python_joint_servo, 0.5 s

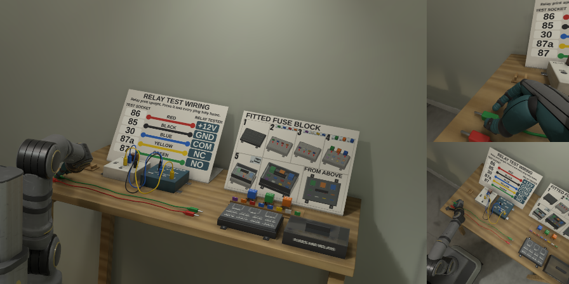R joints -19 -10 -7 122 56 28 -12, 452 199 17, 1 70 -71, 100 -1 0, 8, tips 13 25 104, 13 55 105, 5 36 62. Torso joints 293. Base. Camera -913 -712 640, 93 26 -27, 30 -95 11
arm.servo_j([-0.339, -0.171, -0.121, 2.125, 0.971, 0.497, -0.217])
arm.gripper.move(0.008)
arm.move_thumb(0.013, 0.025, 0.104)
arm.move_index(0.013, 0.055, 0.105)
arm.move_middle(0.005, 0.036, 0.062)
torso.move(0.293)
base.move(0.000, 0.000, 0.000)

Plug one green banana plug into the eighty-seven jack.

arm.servo_j([-0.336, -0.169, -0.109, 2.101, 0.928, 0.505, -0.197])
arm.gripper.move(0.000)
arm.move_thumb(0.012, 0.029, 0.105)
arm.move_index(0.013, 0.051, 0.105)
